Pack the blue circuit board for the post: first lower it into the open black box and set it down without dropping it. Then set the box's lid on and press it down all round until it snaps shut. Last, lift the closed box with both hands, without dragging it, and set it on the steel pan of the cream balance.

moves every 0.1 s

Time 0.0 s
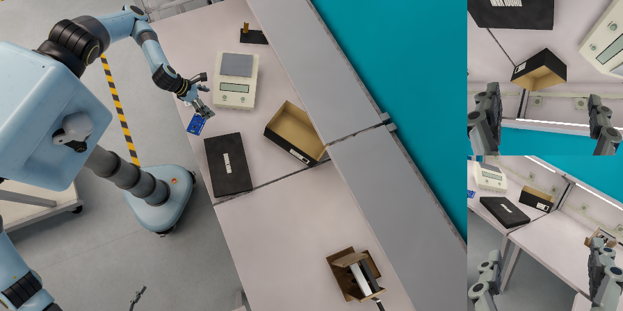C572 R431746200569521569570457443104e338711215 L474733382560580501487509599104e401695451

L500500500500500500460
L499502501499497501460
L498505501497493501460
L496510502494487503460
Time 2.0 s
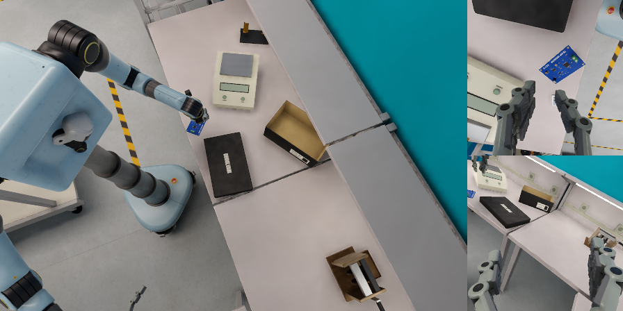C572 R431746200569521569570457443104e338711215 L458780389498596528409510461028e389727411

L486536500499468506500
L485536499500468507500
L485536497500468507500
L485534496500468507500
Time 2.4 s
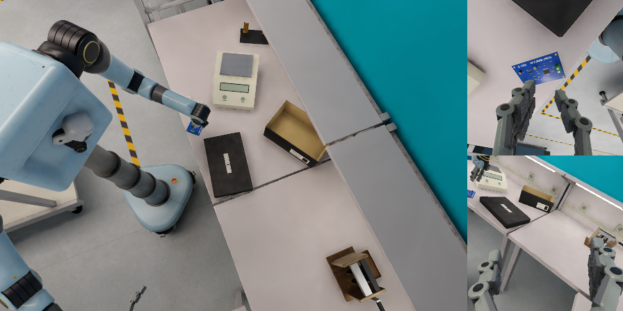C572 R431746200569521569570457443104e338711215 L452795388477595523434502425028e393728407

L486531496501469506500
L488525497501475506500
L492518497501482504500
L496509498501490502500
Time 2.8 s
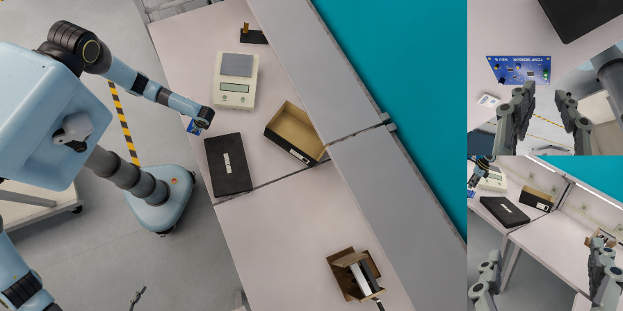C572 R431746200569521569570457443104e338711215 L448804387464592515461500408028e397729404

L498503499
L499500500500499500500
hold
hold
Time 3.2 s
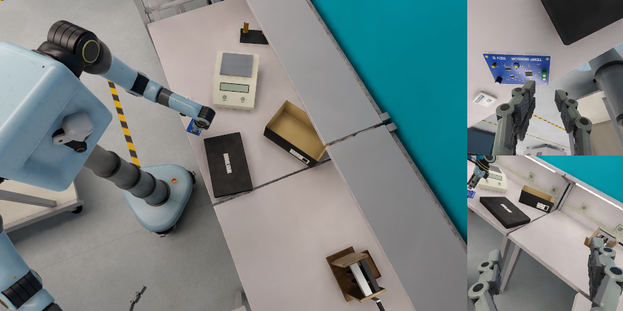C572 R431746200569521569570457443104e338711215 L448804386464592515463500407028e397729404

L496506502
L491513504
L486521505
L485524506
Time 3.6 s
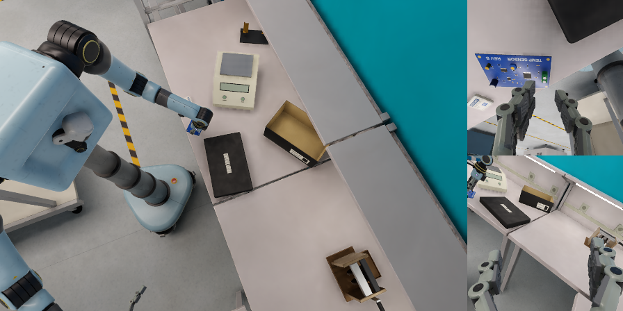C572 R431746200569521569570457443104e338711215 L444810388463592515463500407028e395729404

L488523504
L494520502
L498514501
L500510501
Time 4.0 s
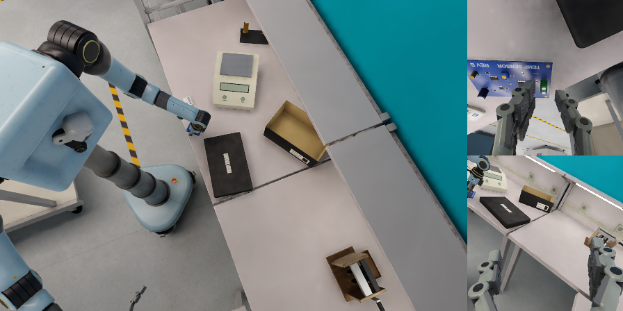C572 R431746200569521569570457443104e338711215 L442817389463592515463500407028e395730402

L500505500
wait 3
L500500500500500500471
hold
hold
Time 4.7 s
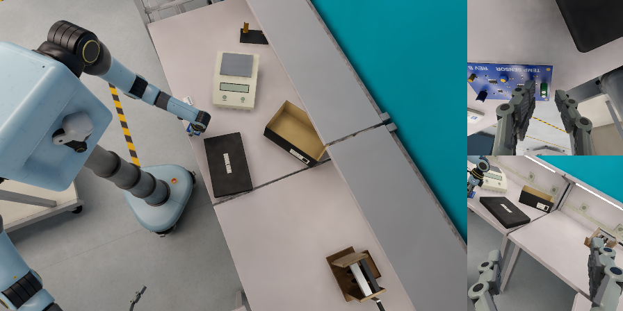C572 R431746200569521569570457443104e338711215 L442819389464592515463500407028e395730402

hold
hold
hold
hold
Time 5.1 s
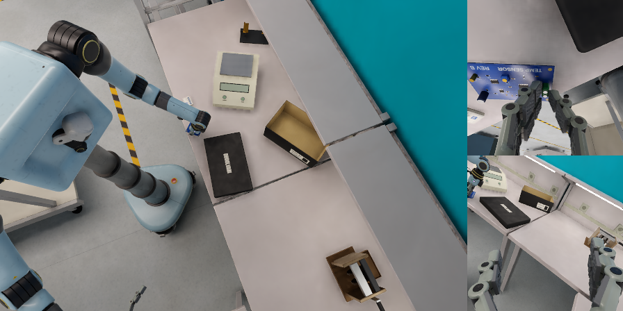C572 R431746200569521569570457443104e338711215 L442819389464592515463500407010e395730402

hold
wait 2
L500494500
L501488500
L504478501500503500500
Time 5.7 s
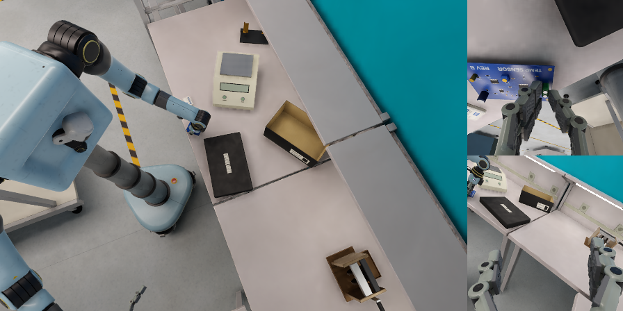C572 R431746200569521569570457443104e338711215 L442817389464592515463500407010e394730403

L510470502500507499500
L523464504500515499500
L535461506500523498500
L546458507500529497500
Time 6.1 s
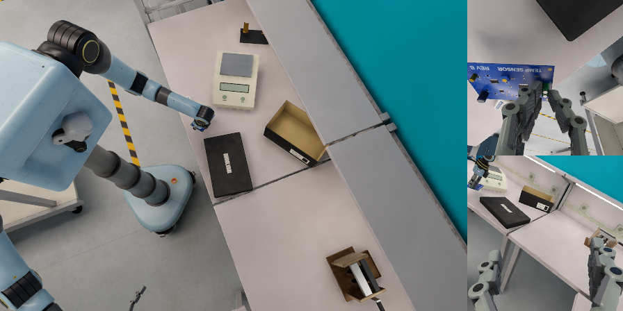C572 R431746200569521569570457443104e338711215 L452801390471593522442501419010e396729405

L551457508500532497500
L553457507500533496500
L553457506499534496500
L552456505500534495500
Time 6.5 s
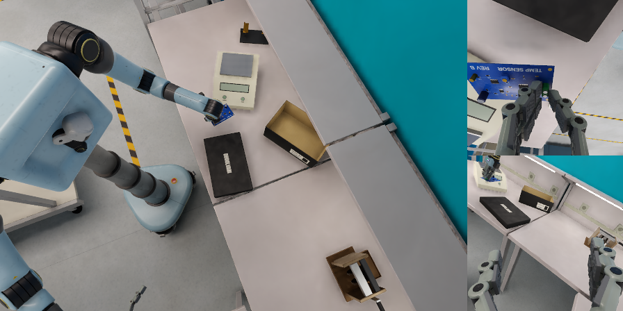C572 R431746200569521569570457443104e338711215 L473784393488595530412504453010e405727406

L551454503500533496500
L549453501501533496500
L548452499501533496500
L546451498502533496500
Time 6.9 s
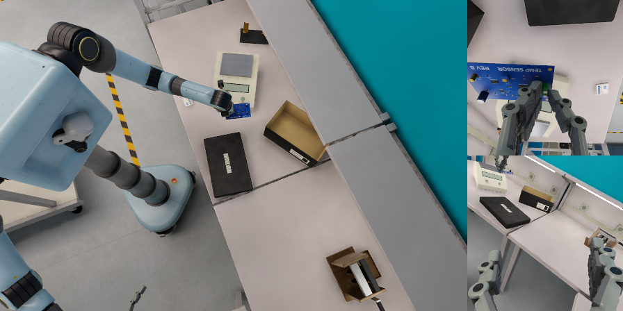C572 R431746200569521569570457443104e338711215 L492765393508594532400509497010e415723407

L545449497502533496500
L543448495503533496500
L541446494505533496500
L539445493506533495500
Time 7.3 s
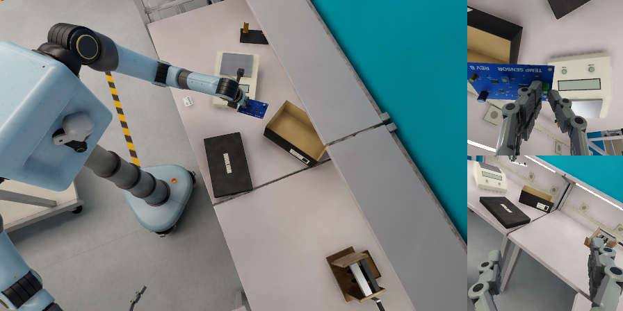C572 R431746200569521569570457443104e338711215 L510744391526592529410513542010e426718408

L537443493507532495500
L534443492508531495500
L533442491509530495500
L532441490509528495500
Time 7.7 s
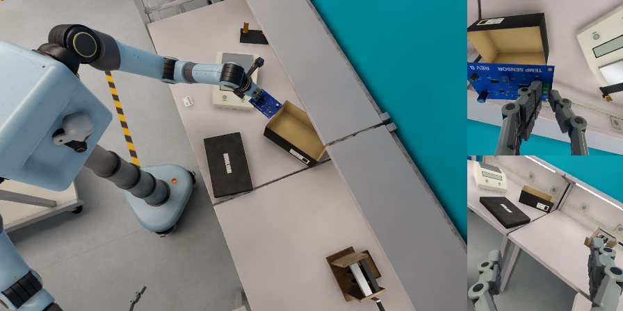C572 R431746200569521569570457443104e338711215 L522725389542588524433512573010e436712407

L531440489510527494500
L529441489511524494500
L526445490511522493500
L520457491508516494500
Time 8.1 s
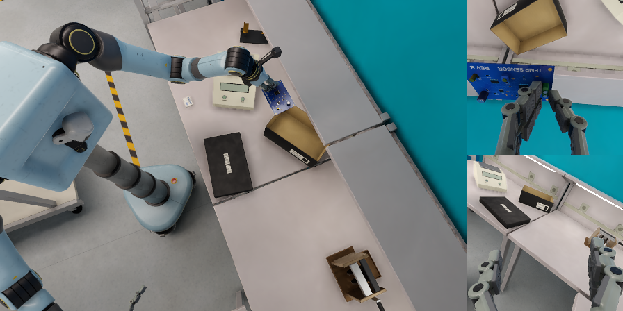C572 R431746200569521569570457443104e338711215 L535699384557580519465503594010e447704402

L513471494506510495500
L506486498503505498500
L502495500501502499500
hold
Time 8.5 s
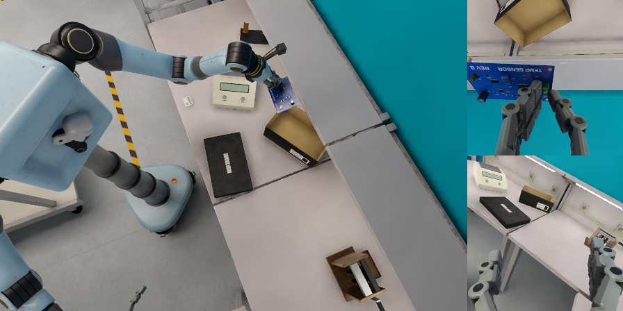C572 R431746200569521569570457443104e338711215 L537694383561577518471500596010e450702400

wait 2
L499500500
R499503500e499503500 L499503500e500503499
R499507500e499508500 L499507500e500507499
R500511500e499512500 L500511500e500512499
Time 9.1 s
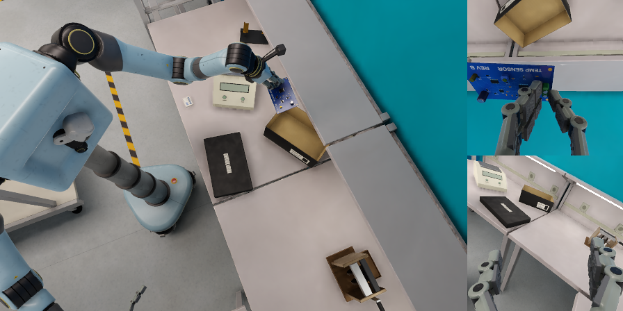C572 R431747200569521569570457443104e338713215 L537695383561577518471500596010e450703400

R500514500e500516500 L500514500e501515500
R500518500e500519500 L500518500e500519500
R500522501e500522500 L499522500e499522500
R500526501e502523501 L499525500e498524501
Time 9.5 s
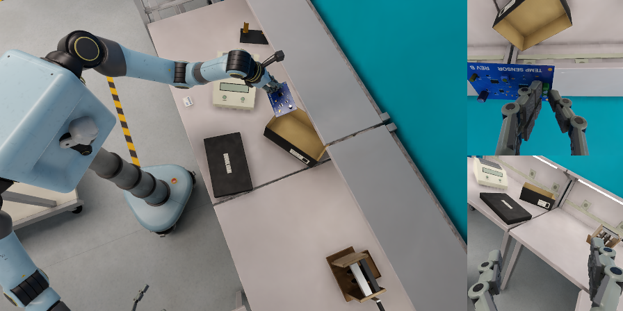C572 R431754200569521569570457443104e338720215 L537703383561577518471500596010e450711400

R500528500e503523501 L500527500e498525501
R499526500e502523500 L500526500e498524501
R499522500e500522500 L500523500e500523500
R499521500e499522500 L499521500e500522500
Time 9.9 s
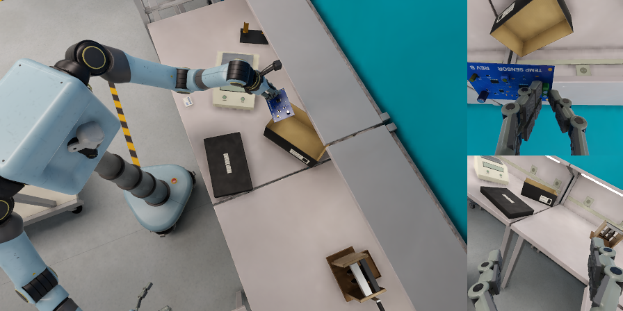C572 R431765200569521569570457443104e339729215 L537713383561577518471500596010e449720400

R500521500e500522500 L499521501e501522500
R500522500e500523500 L500522501e500522500
R500521500e499522500 L500521500e501522500
R499522500e500522500 L500521500e501522500
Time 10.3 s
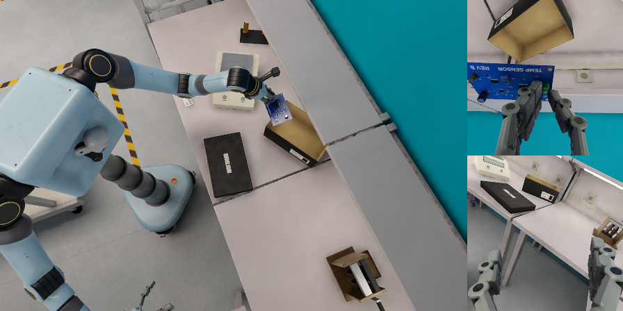C572 R431774200569521569570457443104e339738215 L537722383561577518471500596010e449729401

R499521500e500522500 L499520500e501522500
R500521500e499522500 L499521500e501522500
R500522500e500523500 L500522500e500523500
R500523500e500523500 L500522500e501523500
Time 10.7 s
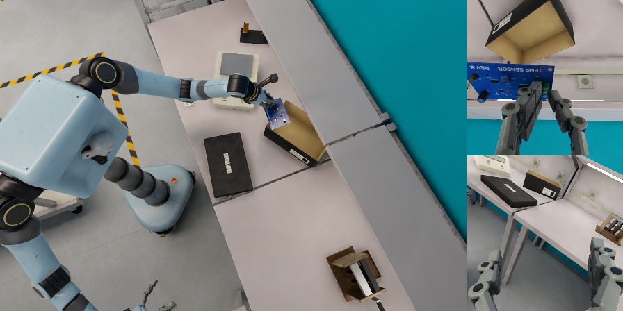C572 R431783200569521569570457443104e339747215 L537731383561577518471500596010e449738401

R499524500e500523500 L500523500e500523500
R500522500e499523500 L499522500e500523501
R499521500e499523500 L500522501e501523501
R500522500e499523500 L500523501e501523501
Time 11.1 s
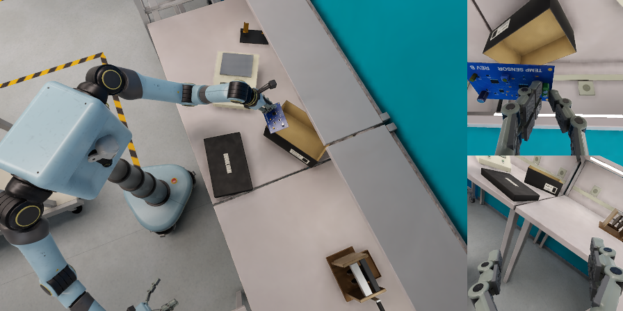C572 R431792200569521569570457443104e338756215 L537740383561577518471500596010e450747401

R499523500e499523500 L500522500e501523500
R500524501e500523500 L499523500e500523500
R500522500e499522500 L499521500e501522500
R500522500e500523500 L499523501e501523501
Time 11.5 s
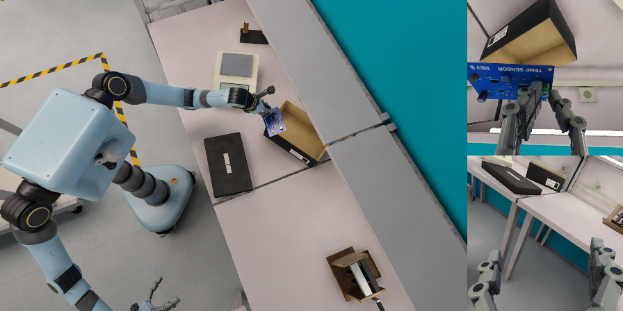C572 R431801200569521569570457443104e338765215 L537749383561577518471500596010e450757401

R500522500e499523499 L500523500e501523500
R499523501e499523500 L500523500e501523500
R499521500e498522499 L500520500e502522500
R499522500e499523499 L499521500e502522501
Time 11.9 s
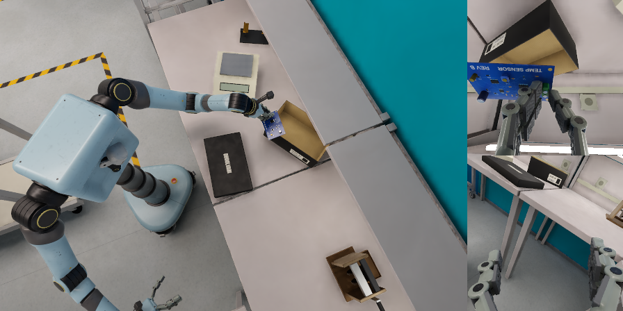C572 R431810200569521569570457443104e338775214 L537758383561577518471500596010e450766402

R500523500e500523499 L499523500e501523501
R500522501e499523499 L500522500e501523501
R500521500e499523499 L500522501e502523501
R499522500e498523499 L500522501e502523501
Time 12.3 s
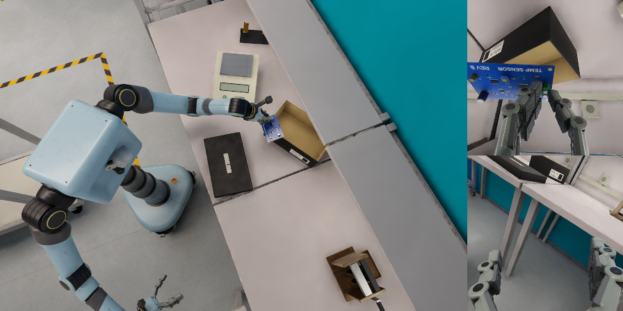C572 R431819200569521569570457443104e337784214 L537767383561577518471500596010e451775402

R500522500e499523499 L499523500e502523501
R500521500e498522499 L499521500e502522501
R500519500e498522498 L499519500e503521501
R500517500e496521497 L500516500e505520501
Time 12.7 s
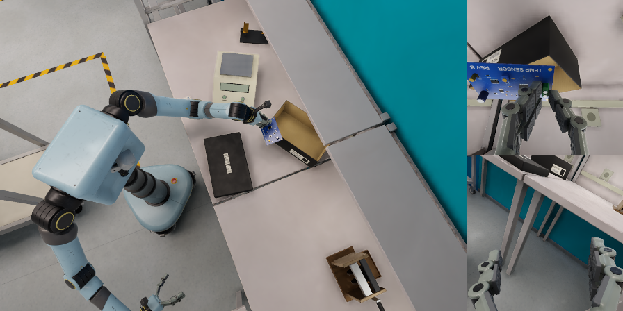C572 R431828200569521569570457443104e337793213 L537776383561577518471500596010e451784403

R500513500e496517498 L500512500e504516500
R500508500e498510499 L500507500e503510500
Re499504500
L499501501
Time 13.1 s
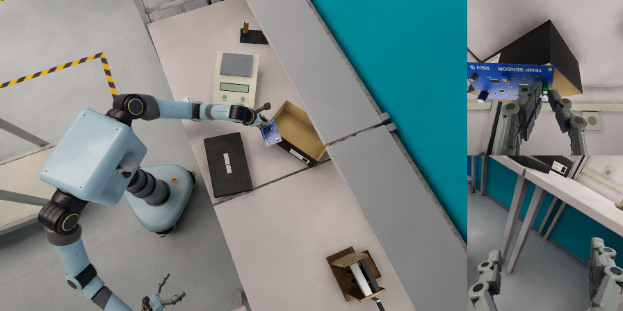C572 R431832200569521569570457443104e336798213 L537779383561577518471500596010e453789403

hold
hold
L501501500
L507501502
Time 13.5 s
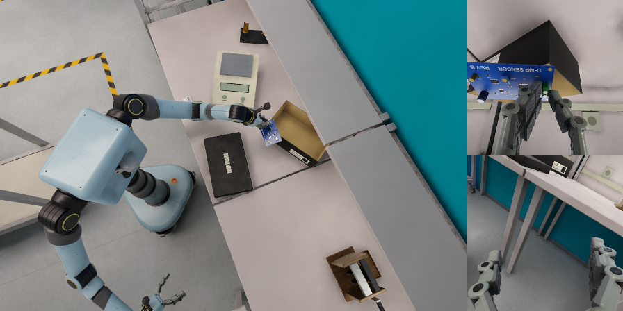C572 R431832200569521569570457443104e336798213 L537780383561577518471500596010e453789403

L516501504
L528502508
L538503511
L543503512
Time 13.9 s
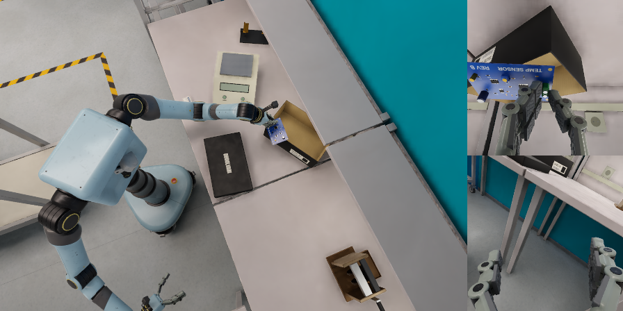C572 R431832200569521569570457443104e336798213 L548781386560578518471500596010e456785401

L544502512
L544502512
L544502513
L539504511500500500500
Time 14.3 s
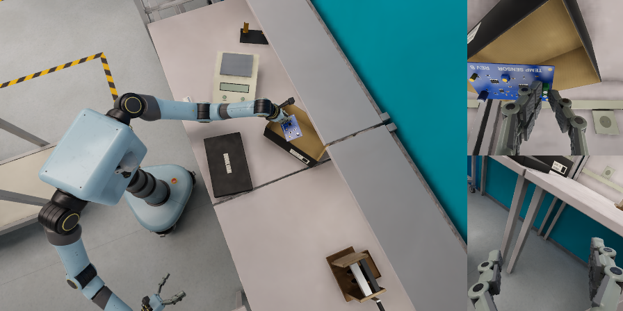C572 R431832200569521569570457443104e336798213 L563782390560578518471500596010e464777395

L531506509500500501500
L518514505499500503500
L507523502498500506500
L500531500497500509500
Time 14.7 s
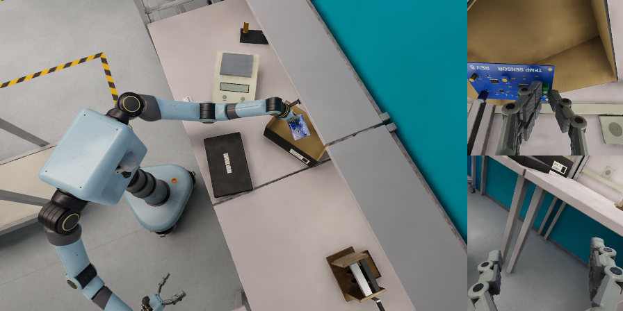C572 R431832200569521569570457443104e336798213 L574788393556581517471500596010e468770391

L498533499497500511500
L498535499497500510500
L498534500497500509500
L498534500497500507500
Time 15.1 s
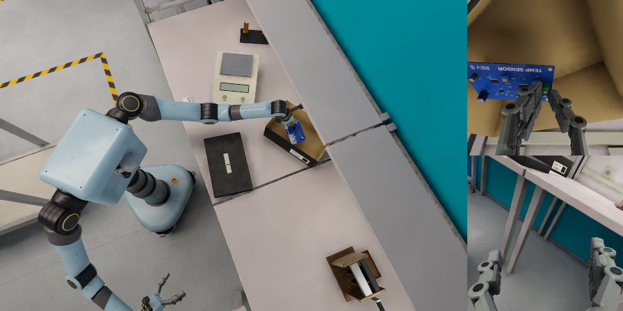C572 R431832200569521569570457443104e336798213 L574802393544589514471500596010e471766388

L498531500498500506500
L499528499499501504500
L499523500
L499516500500500501500
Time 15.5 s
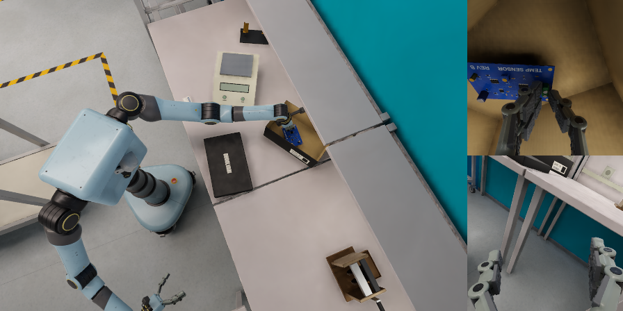C572 R431832200569521569570457443104e336798213 L574814393538592512472500596010e472762386

L499510500
L500503500
hold
L500500501499500500500
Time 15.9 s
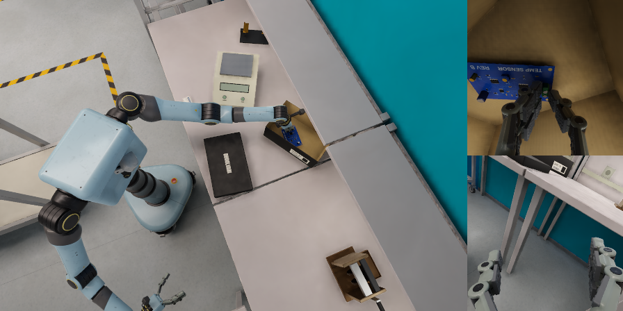C572 R431832200569521569570457443104e336798213 L573816393537592512471499596010e472762386

hold
hold
L499499500
hold
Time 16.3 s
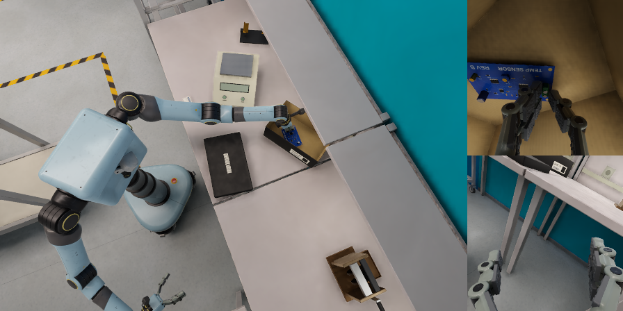C572 R431832200569521569570457443104e336798213 L574816393537592511471500596010e473761386

hold
hold
L500500500
L500502500
L500503500
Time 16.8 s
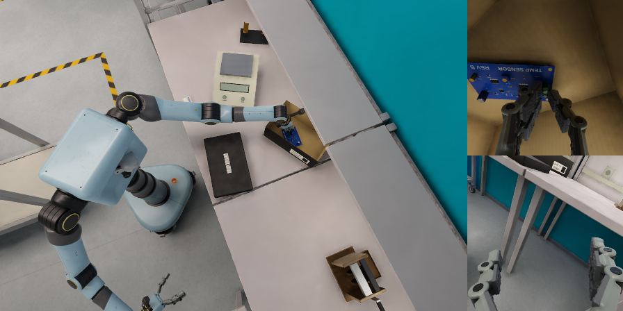C572 R431832200569521569570457443104e336798213 L573817393537592511471500596010e473761386

L500504500
L500503500
L499504500
L499504501
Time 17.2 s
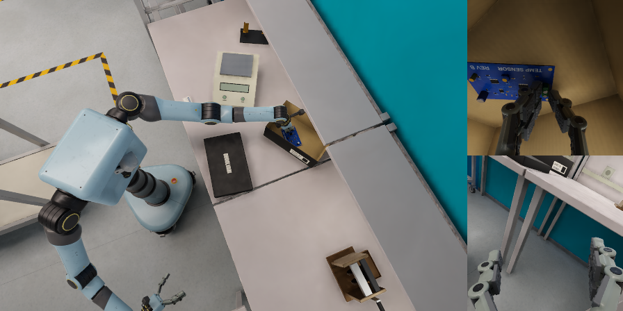C572 R431832200569521569570457443104e336798213 L574818393538592511471501596010e473761386

L500500500500500500500
hold
hold
hold
L499500501
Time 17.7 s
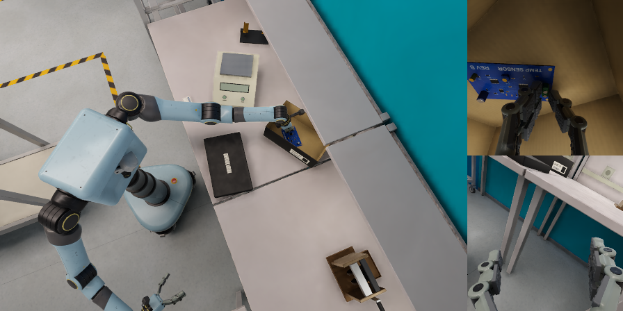C572 R431832200569521569570457443104e336798213 L574818393538592511471501596010e473761386

hold
L499500501501500500515
hold
hold
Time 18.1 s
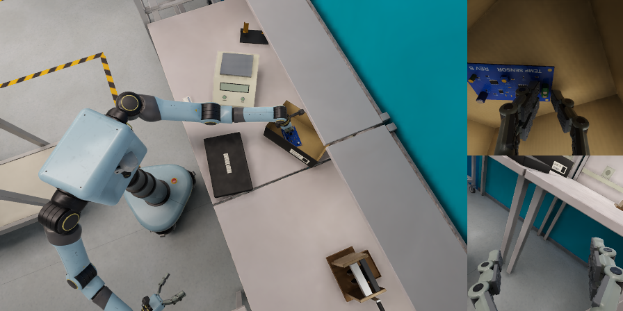C572 R431832200569521569570457443104e336798213 L573818393537592511471500596023e472762386

hold
hold
hold
L500491500
L500482500501500499500
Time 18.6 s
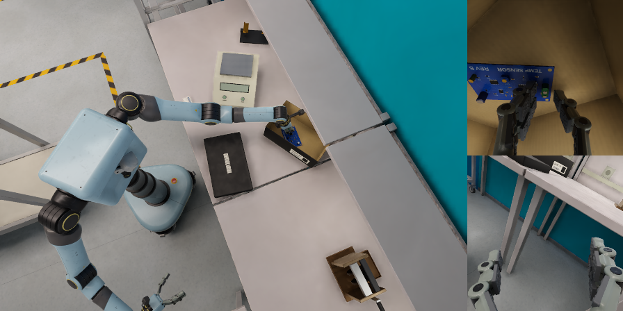C572 R431832200569521569570457443104e336798213 L573818393538592511471500596025e472762386

L500467501502500497500
L499458501502500495500
L501449501503500491500
L501447501503500488500
